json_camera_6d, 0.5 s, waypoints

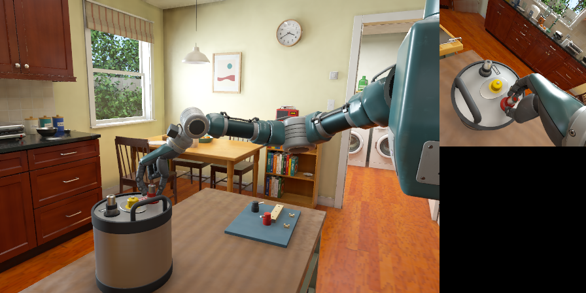R -185 123 768, -6 100 5, -97 -7 22, 22, tips 14 28 125, 24 65 125, 5 65 125, -10 40 58, -22 40 53. Base. Camera 1310, 2 -98 -19
{"arm": {"position": [-0.185, 0.123, 0.768], "rotation": [-0.221, 0.033, -0.975, -0.973, -0.072, 0.218], "gripper": 0.022, "thumb": [0.014, 0.028, 0.125], "index": [0.024, 0.065, 0.125], "middle": [0.005, 0.065, 0.125], "ring": [-0.010, 0.040, 0.058], "little": [-0.022, 0.040, 0.053]}, "base": [0.000, 0.000, 0.000]}

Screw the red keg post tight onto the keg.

{"arm": {"position": [-0.186, 0.123, 0.769], "rotation": [0.318, 0.045, -0.947, -0.948, 0.033, -0.317], "gripper": 0.030, "thumb": [0.014, 0.024, 0.124], "index": [0.024, 0.069, 0.125], "middle": [0.005, 0.069, 0.125], "ring": [-0.010, 0.040, 0.061], "little": [-0.021, 0.039, 0.055]}, "base": [0.000, 0.000, 0.000]}
